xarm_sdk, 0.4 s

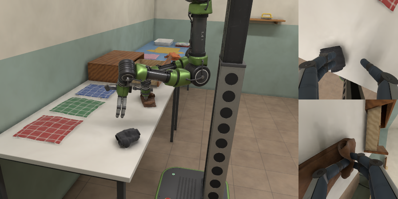R 382 -195 41, 13 -84 -53, 9 -52 85, 0, tips 0 -5 140, 12 11 146, -12 11 145. L 396 333 136, 13 5 -99, 36 -93 0, 59, tips 0 39 146, 12 -38 147, -12 -38 146. Base. Camera 30 1386 642, 19 -91 -37, -98 -22 3
right.set_servo_cartesian([382.4, -194.7, 41.0, 121.9, 0.2, 9.2])
right.set_gripper_position(0)
right.move_thumb(0.0, -5.0, 140.2)
right.move_index(11.5, 10.7, 145.9)
right.move_middle(-11.5, 10.5, 145.3)
left.set_servo_cartesian([395.7, 332.7, 136.4, 180.0, -8.1, 21.3])
left.set_gripper_position(401)
left.move_thumb(0.0, 38.9, 145.7)
left.move_index(11.5, -37.8, 147.0)
left.move_middle(-11.5, -37.5, 146.5)
base.move(0.0, 0.0, 0.0)

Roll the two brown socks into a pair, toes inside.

right.set_servo_cartesian([380.2, -187.8, 38.5, 133.6, 0.3, 9.3])
right.move_thumb(0.0, 4.9, 136.3)
right.move_index(11.5, -3.3, 139.9)
right.move_middle(-11.5, -1.5, 140.3)
left.set_servo_cartesian([395.6, 332.5, 136.5, 180.0, -8.1, 21.3])
left.move_thumb(0.0, 38.6, 145.7)
left.move_index(11.5, -38.2, 147.0)
left.move_middle(-11.5, -37.9, 146.5)
base.move(0.0, 0.2, 0.0)
